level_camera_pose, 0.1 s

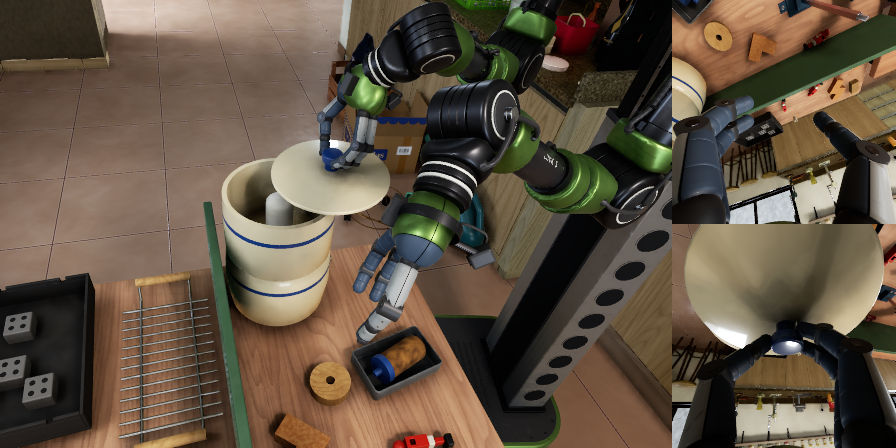R 39 439 662, -33 91 -26, 62 0 -78, 25, tips 0 -20 144, 12 21 146, -12 23 146. L 79 419 331, -36 91 -21, -13 -28 -95, 66, tips 0 42 145, 12 -41 147, -12 -42 146. Base. Camera 806, 7 67 74, 100 -10 0
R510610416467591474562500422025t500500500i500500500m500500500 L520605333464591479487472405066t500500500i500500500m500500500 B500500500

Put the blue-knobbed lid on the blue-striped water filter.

R493611414466591475559500419010t500527487i500476490m500475490 L520605333464591479487473405066t500500499i500499500
